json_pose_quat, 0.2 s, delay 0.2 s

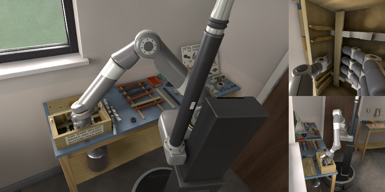R 254 608 54, 52 22 -82, -76 -31 -57, 26, tips 0 -26 176, 30 23 178, 0 23 178, -30 23 178. Base. Camera -501 416 866, 75 -17 -63, -13 -99 11
{"arm": {"position": [0.254, 0.608, 0.054], "rotation": [0.249, -0.793, 0.532, -0.161], "gripper": 0.026, "thumb": [0.000, -0.026, 0.176], "index": [0.030, 0.023, 0.178], "middle": [0.000, 0.023, 0.178], "ring": [-0.030, 0.023, 0.178]}, "base": [0.000, 0.000, 0.000]}

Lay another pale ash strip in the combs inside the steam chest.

{"arm": {"position": [0.253, 0.609, 0.065], "thumb": [0.000, -0.025, 0.176], "middle": [0.000, 0.024, 0.178]}}
